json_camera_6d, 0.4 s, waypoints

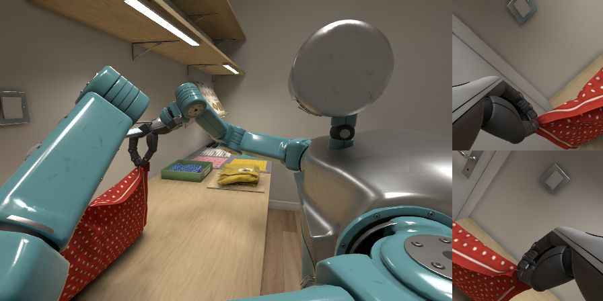R -236 33 626, -21 94 25, -96 -25 14, 0, tips 16 44 123, 22 56 125, 4 55 124. L -287 88 378, -21 94 25, 96 26 -14, 1, tips 16 -41 122, 21 -56 125, 4 -59 124. Base. Camera 1220, 1 -98 -22
{"right": {"position": [-0.236, 0.033, 0.626], "rotation": [-0.196, 0.214, -0.957, -0.957, -0.253, 0.139], "gripper": 0.000, "thumb": [0.016, 0.044, 0.123], "index": [0.022, 0.056, 0.125], "middle": [0.004, 0.055, 0.124]}, "left": {"position": [-0.287, 0.088, 0.378], "rotation": [0.202, -0.212, 0.956, 0.956, 0.256, -0.145], "gripper": 0.001, "thumb": [0.016, -0.041, 0.122], "index": [0.021, -0.056, 0.125], "middle": [0.004, -0.059, 0.124]}, "base": [0.000, 0.000, 0.000]}

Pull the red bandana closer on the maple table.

{"right": {"position": [-0.233, -0.063, 0.605], "rotation": [-0.196, 0.218, -0.956, -0.955, -0.262, 0.136], "gripper": 0.000, "thumb": [0.017, 0.052, 0.119], "index": [0.020, 0.049, 0.122], "middle": [0.004, 0.053, 0.123]}, "left": {"position": [-0.285, -0.008, 0.356], "rotation": [0.202, -0.208, 0.957, 0.954, 0.262, -0.144], "gripper": 0.000, "thumb": [0.016, -0.041, 0.122], "index": [0.021, -0.056, 0.124], "middle": [0.004, -0.059, 0.124]}, "base": [0.000, 0.000, 0.000]}
